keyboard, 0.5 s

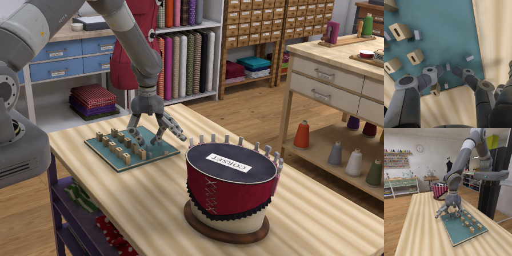R -130 696 1381, 1 100 0, 97 -1 25, 18, tips 0 -22 175, 30 123 158, 0 19 177, -30 122 159. Base. Camera 1520, 2 42 91, 100 -4 0

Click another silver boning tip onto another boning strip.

> f14 thumb 0 0 1 index 0 1 -2 middle 0 2 2 ring 0 2 -2
